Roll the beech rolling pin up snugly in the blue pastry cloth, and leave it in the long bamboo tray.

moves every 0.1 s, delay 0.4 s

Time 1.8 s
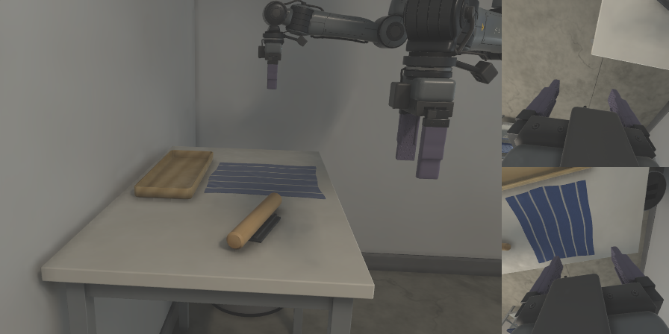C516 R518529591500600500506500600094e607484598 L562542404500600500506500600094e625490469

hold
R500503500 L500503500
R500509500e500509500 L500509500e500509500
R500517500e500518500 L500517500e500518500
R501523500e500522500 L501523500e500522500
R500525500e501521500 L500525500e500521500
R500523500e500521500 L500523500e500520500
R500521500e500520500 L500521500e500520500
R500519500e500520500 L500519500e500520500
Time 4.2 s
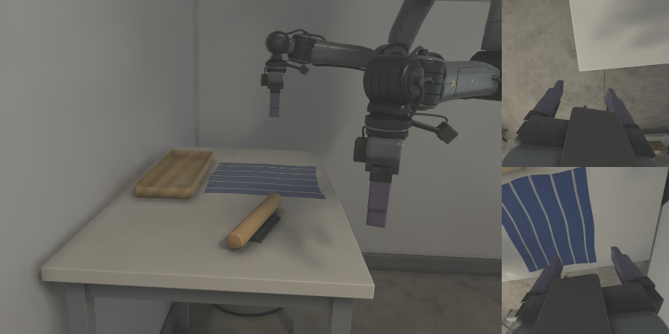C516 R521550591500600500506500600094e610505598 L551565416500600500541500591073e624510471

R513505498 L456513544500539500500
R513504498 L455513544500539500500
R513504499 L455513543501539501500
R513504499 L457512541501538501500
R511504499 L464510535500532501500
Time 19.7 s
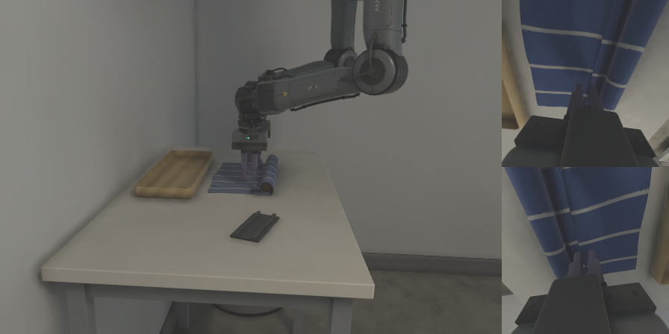C516 R506586581500600500400500509014e578509627 L502586539501600500600499490014e570510485

R500500500
hold
hold
R500500499
hold
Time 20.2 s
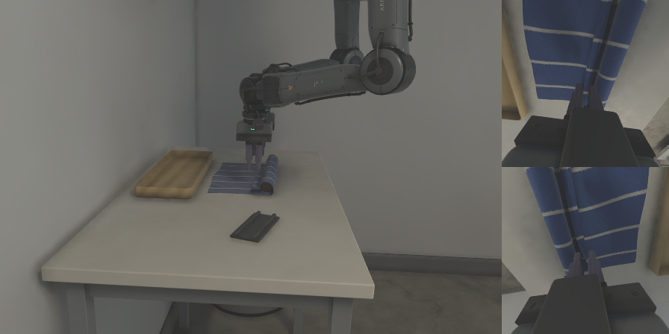C516 R508581581500600500400500509014e583509626 L504581539501600500600499490014e573509483

R501501499
hold
R500500500
hold
R505500499 L509500498
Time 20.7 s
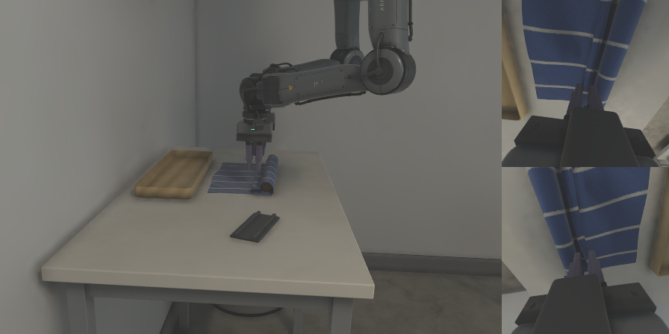C516 R509581581500600500400500509014e583509626 L504581539501600500600499490014e573509483

R515501496 L523501495500500501500
R522502495 L534502493
R521502495 L534502493
R514502497 L522504497
L509509499499500500500
L499509500
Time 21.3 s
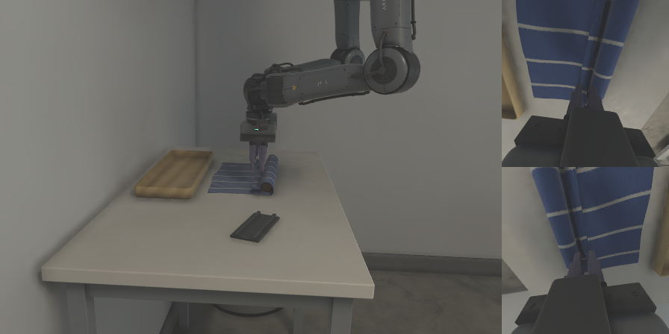C516 R511581580500600500400500509014e584508628 L509581538500600500600500490014e576508480

L493504500
L490502500
L486501501
L482501501
L480501501
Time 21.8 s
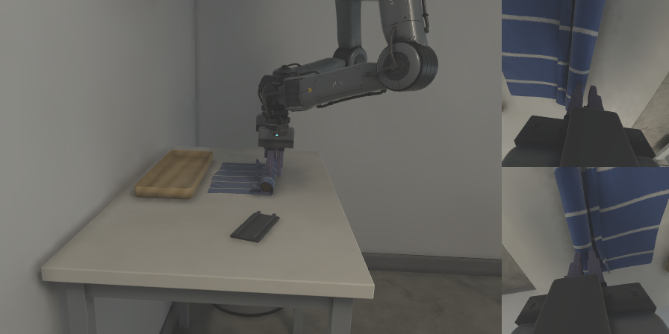C516 R518582579500600500400500509014e586507632 L518584536499600499600501491014e579507473

L481501501
L481500501
R496502500 L481501501
R488507501 L481502501
R482508501 L480499501
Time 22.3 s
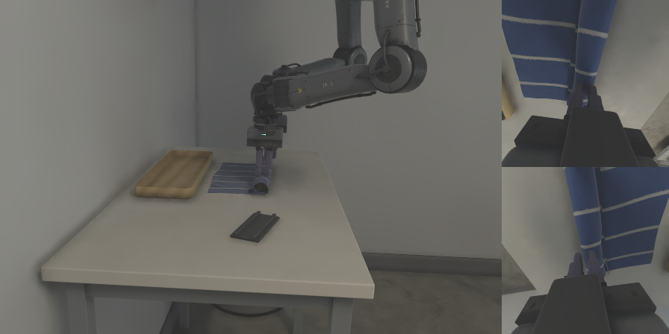C516 R518582579500600500400500509014e586507632 L510585536500600499600500490014e576508478

R479504501 L479495501
R480502501 L489494505
R480502501 L506496511
R481502502 L519499516
R480501502 L523500518
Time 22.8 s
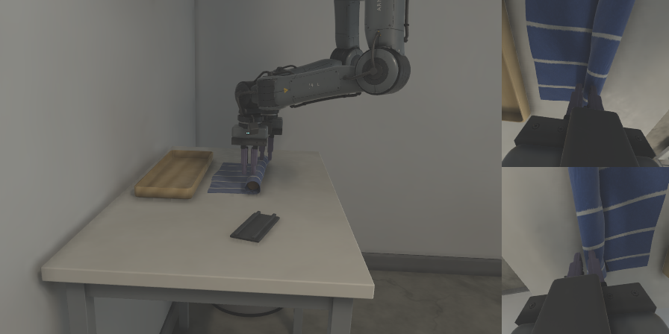C516 R513584579500600500400500509014e583508630 L500584538500600500600500491014e570510484

R478501502 L513502515
R479501501 L495507508
R479499501 L481508503
R478494502 L478503501
R488492504 L480501501
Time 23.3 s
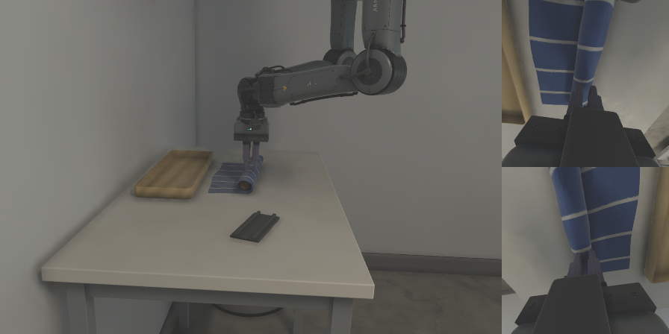C516 R502584580500600500400500509014e576510624 L503582544500600499600500491014e569510484

R506496508 L480501501
R520500510 L479501501
R523500511 L479501501
R512502508 L479501501
R494507504 L479502501
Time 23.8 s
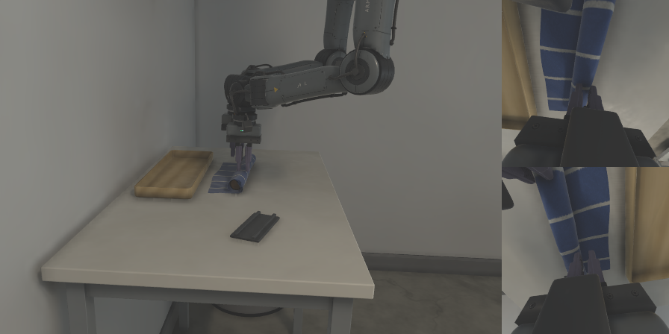C516 R491582582500600500400500509014e569510620 L496584547500600499600500491014e563510489

R482508502 L479499501
R479503501 L479495501
R482502501 L485494503500500500540
R482502501 L493495508500500500540
R481501501 L498498512500500501540
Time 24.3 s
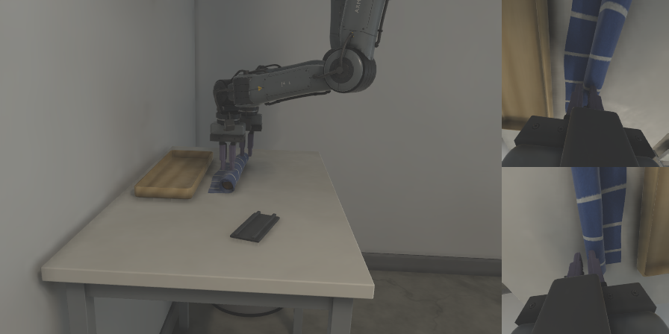C516 R498584586500600500400500509014e575510624 L484584548500600500600500490014e554510495

R481501501 L498499513500500501540
R481501501 L498500513500500500540
R480501501 L498500514
R483501501 L499500511
R489501500
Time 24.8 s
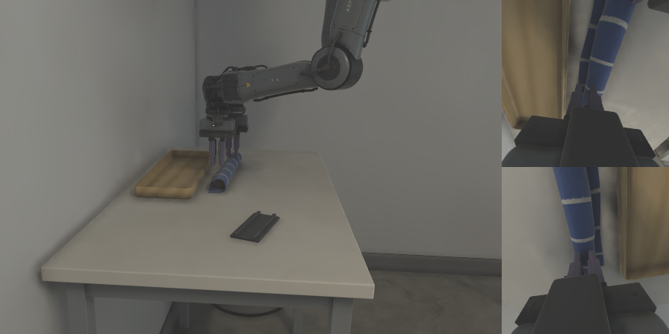C516 R487584587500600500400500509014e566510621 L478582551500600500600500490019e549509498

R495501500
hold
hold
hold
hold
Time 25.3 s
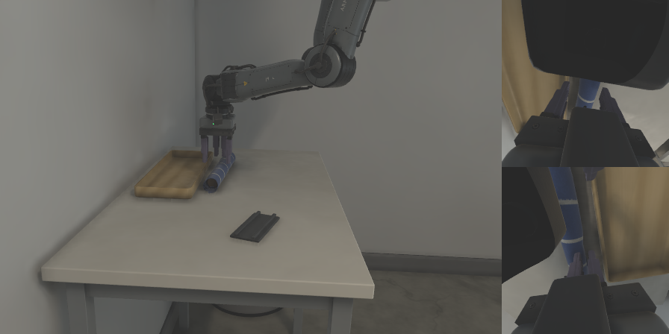C516 R477584588500600500400500509014e557509619 L477582557500600499600500490059e546508502

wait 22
L504506500500502500500
L506512500501504500500
L505515500
L502516500500501500462
L500515500e498499504
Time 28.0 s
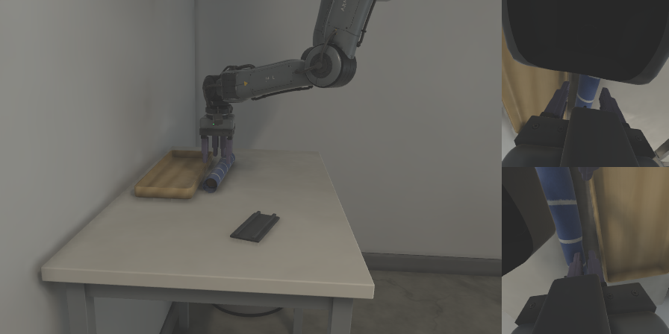C516 R477584588500600500400500509014e557509619 L477582557500600500600500490059e546508502

L500512500
L500507500
hold
hold
hold
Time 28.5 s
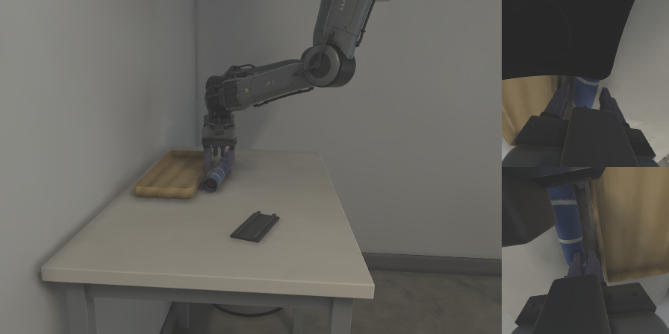C516 R477584588500600500400500509014e557509619 L479590557500600500599500487059e545508502

hold
hold
R509490504
R521480509
R535481515
R543486519 L501498500
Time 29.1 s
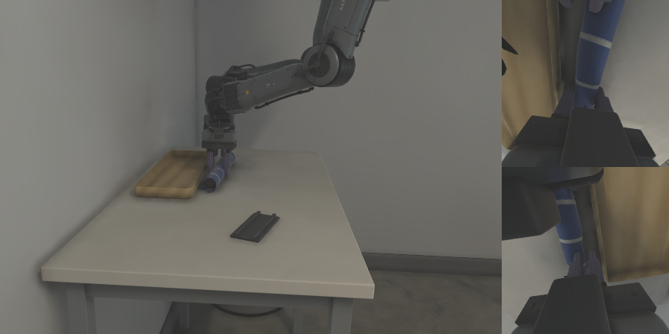C516 R477584588500600500400500509014e557509619 L479591557500600500599500487038e545508502

R541491519 L501486500
R531493515501500499540 L499473500
R516496508501500499540 L489463500
R504499502500500500540 L478461498500501499500
R499500500500500500540 L462476497
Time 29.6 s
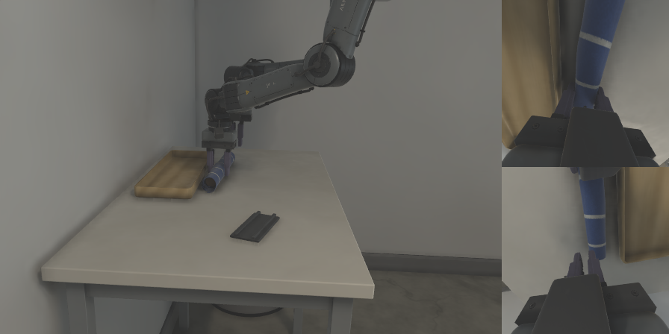C516 R493576595500600500400500509014e573510618 L479590557500600500599500487038e545508502

R499500500500500500540 L452496496500501500500
R499500500500500500540 L448505495
R500500500500500500540 L450505495500501500500
R500500500500500500538 L460504496
L473502498
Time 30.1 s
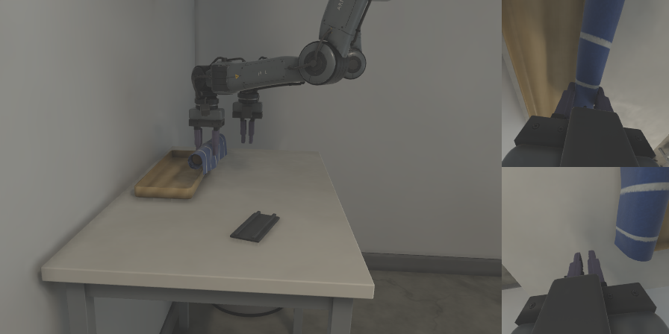C516 R499575597500600500400500509014e582509618 L467575556501600500599499486038e542507505

L487502499
hold
hold
hold
hold
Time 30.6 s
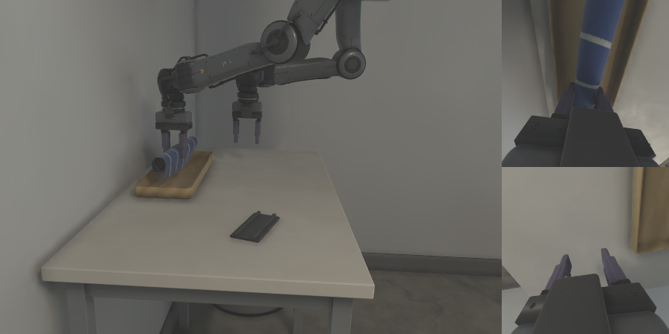C516 R499575597500600500400500509066e582509618 L446578555501600500599499485038e520496511

hold
hold
hold
R499500500
hold
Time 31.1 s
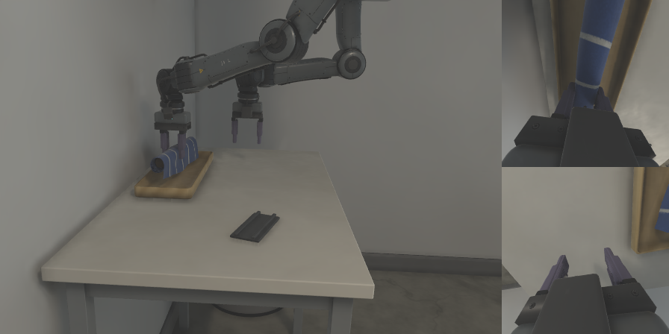C516 R499575597500600500400500509070e582509618 L446578555500600500599499485038e519496512

hold
hold
hold
hold
hold
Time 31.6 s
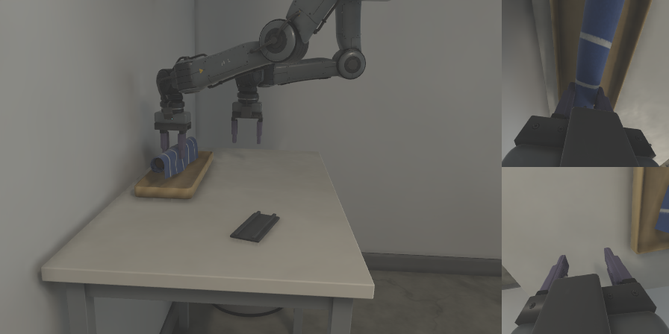C516 R499575597500600500400500509070e582509618 L446578555501600500599499485038e519496512

hold
hold
hold
hold
hold
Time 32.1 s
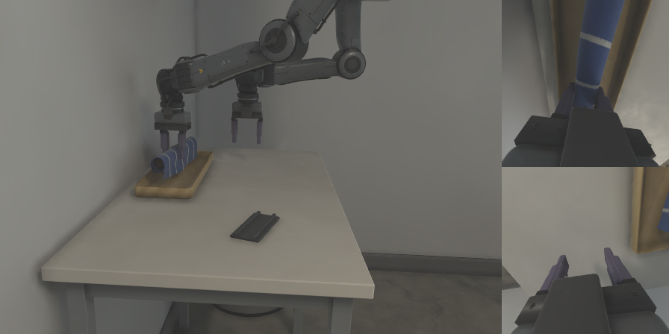C516 R499575597500600500400500509070e582509618 L446578555501600500599499485038e519496512

hold
hold
hold
hold
hold
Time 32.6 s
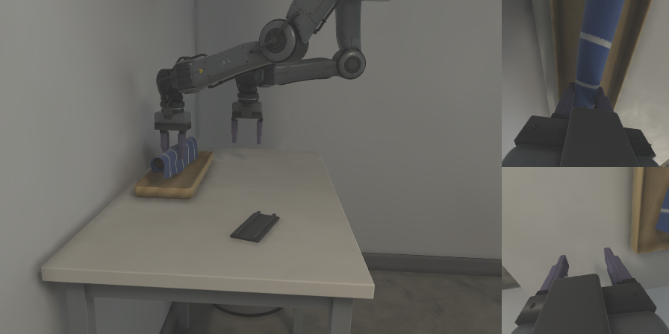C516 R499575597500600500400500509070e582509618 L446578555501600500599499485038e519496512

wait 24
L500500500
L503507499501501500500
L506514498
L510518497
L512517499500500501500
L514514499
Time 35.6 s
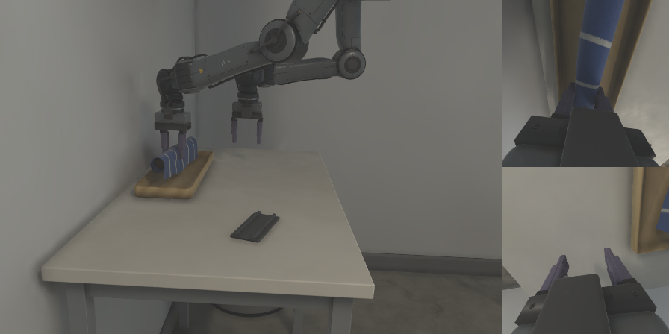C516 R499575597500600500400500509070e582509618 L446579555500600500599500484038e520496511

L515511500
L513509500
L510507500500500500510
L506504499500500500508
hold
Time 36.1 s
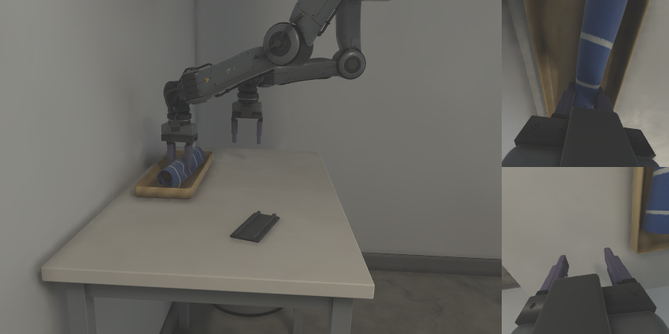C516 R499575597500600500400500509070e582509618 L452587554500600500599500484038e524499510

L501501500
hold
hold
hold
hold
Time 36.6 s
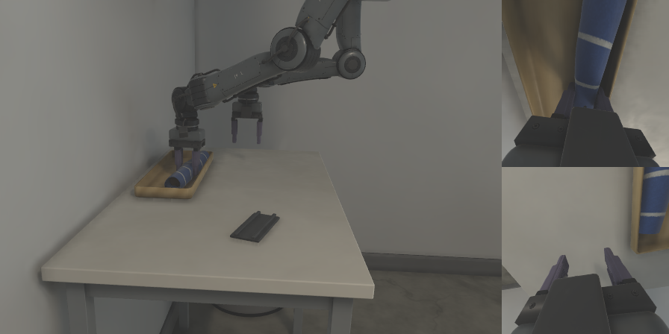C516 R499575597500600500400500509070e582509618 L456590554500600500599500484038e526500509

hold
hold
L500491500
L500482500
L501474500
L504468500500500500524
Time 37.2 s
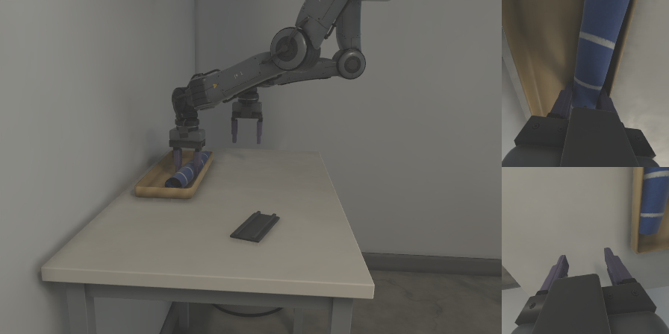C516 R499575597500600500400500509070e582509618 L456590554500600500599500484046e526500509

L516469499
L528473499
L533480499
L530485499
L522490500
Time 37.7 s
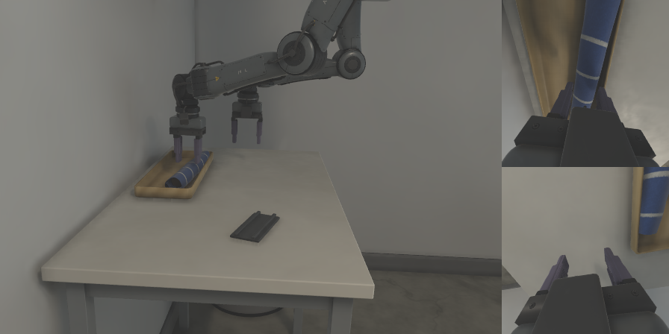C516 R499575597500600500400500509070e582509618 L457579554499600501599501484046e531503507

L516494500
L508497500
hold
L500500500
hold
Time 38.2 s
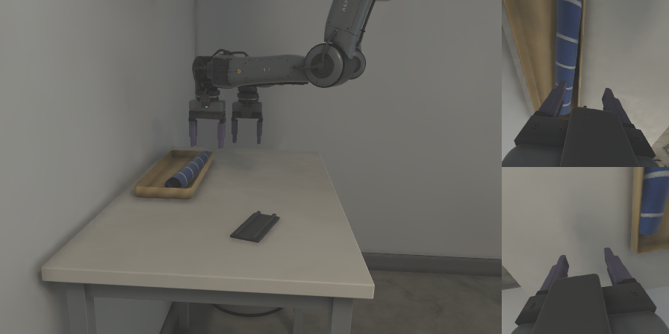C516 R499575597500600500400500509070e582509618 L471569553499600501599501484070e546508503

hold
hold
hold
hold
hold
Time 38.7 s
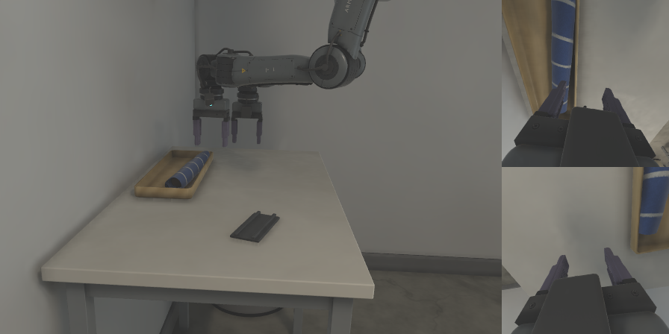C516 R499575597500600500400500509070e582509618 L473568553500600500599500484070e548508502

hold
hold
hold
hold
hold
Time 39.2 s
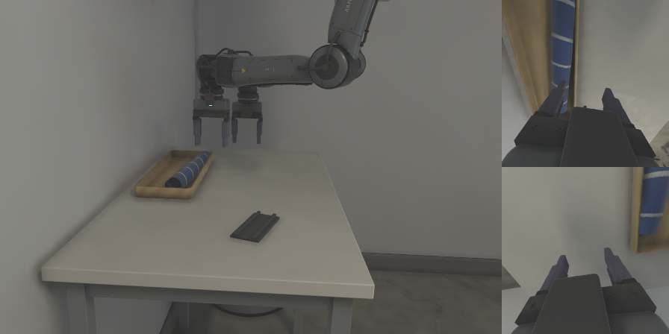C516 R499575597500600500400500509070e582509618 L473568553500600500599500484070e548508502

done
